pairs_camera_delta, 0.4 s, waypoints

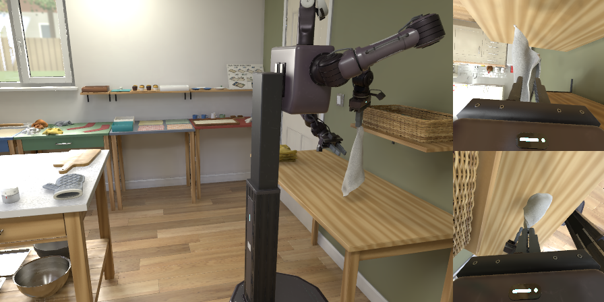R 590 -122 1495, 9 89 45, -68 39 -62, 2. L 565 8 1646, 33 60 -73, 94 -9 34, 24. Base. Camera 676, 0 -96 -27

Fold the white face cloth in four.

R: position x=+0 y=+0 z=+0 rotation rx=+0.0 ry=-0.1 rz=-0.1 grip=-2 | L: position x=+4 y=-3 z=-18 rotation rx=+0.1 ry=-1.1 rz=-0.3 | base forward=+0 left=+0 turn_left=+0.0
